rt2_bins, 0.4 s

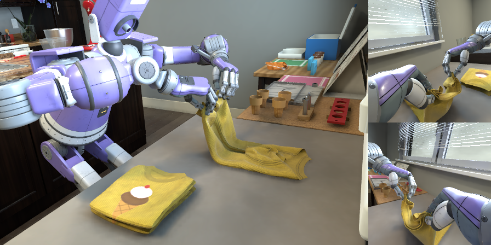R 512 -66 171, 3 50 -86, 83 47 30, 0, tips 15 43 122, 20 57 125, 4 57 125, -13 53 122. L 509 57 172, 4 -50 -86, -84 45 -30, 2, tips 15 -40 122, 21 -57 124, 4 -58 125, -13 -55 122. Base. Camera 885 -795 442, -48 80 -36, 86 50 -5

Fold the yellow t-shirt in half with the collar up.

0 172 128 140 139 141 93 255 128 128 128 128 128 128 128 128 128 128 128 128 171 129 141 115 141 163 254 128 126 128 127 129 128 128 128 128 128 128 128 128 128 128
